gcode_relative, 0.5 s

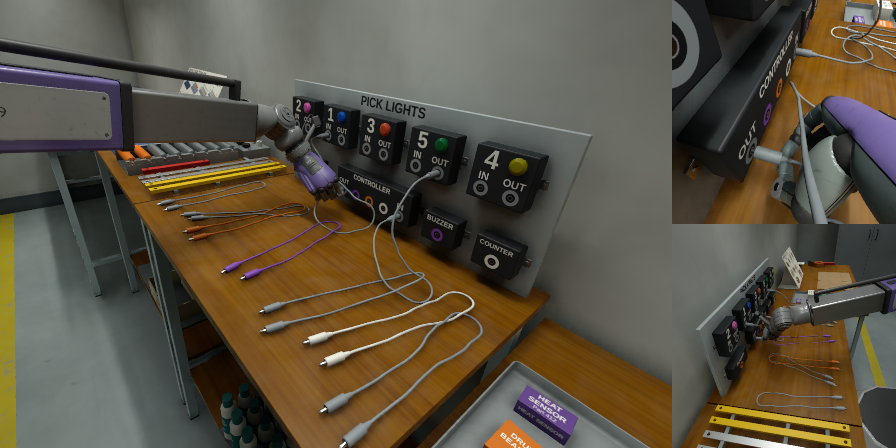R 842 97 48, 54 12 -83, -7 -98 -19, 0, tips 15 38 105, 20 54 103, 7 32 71, -8 28 65, -17 31 56. Base. Camera 287 -509 390, 61 65 -46, 75 -66 6

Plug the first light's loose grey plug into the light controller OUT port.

G91 G1 X6.5 Y-0.3 Z0.1 A0.0 B0.0 C0.0 S0.5
M100 (middle) 0.1 0.8 -1.1
M100 (ring) 0.1 0.9 -1.1
